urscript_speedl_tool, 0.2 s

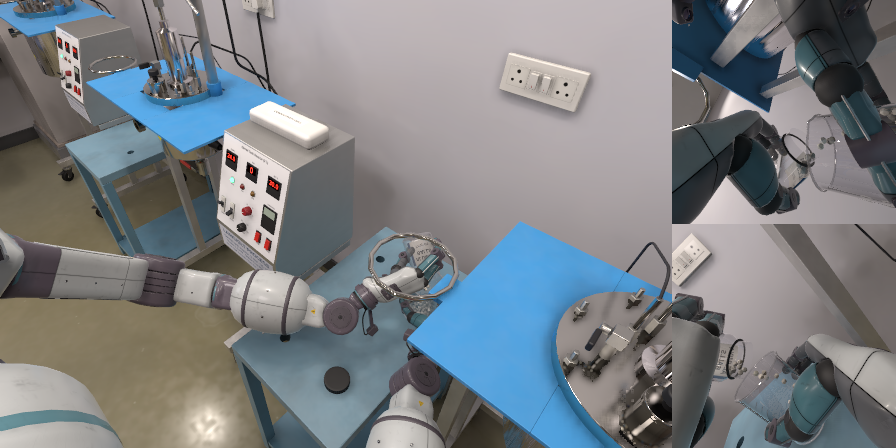R 220 847 646, -22 24 95, 97 0 22, 85, tips 21 5 153, 29 110 155, 6 111 154. L 205 710 688, 50 -9 86, -66 61 45, 58, tips 21 -18 153, 30 -95 154, 6 -98 154. Camera 1579, -1 67 74, 100 1 0

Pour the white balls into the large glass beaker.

speedl(in_tool([0.000, 0.000, 0.000, 0.00, 0.00, 0.00]), a=5) # right
rq_move(105) # right
set_thumb([0.000, 0.000, 0.000]) # right
set_index([0.000, 0.000, 0.000]) # right
set_middle([0.000, 0.000, 0.000]) # right
speedl(in_tool([0.003, -0.017, -0.010, 0.14, -0.14, 0.30]), a=5) # left
rq_move(161) # left
set_thumb([0.000, 0.000, 0.000]) # left
set_index([0.000, 0.000, 0.000]) # left
set_middle([0.000, 0.000, 0.000]) # left
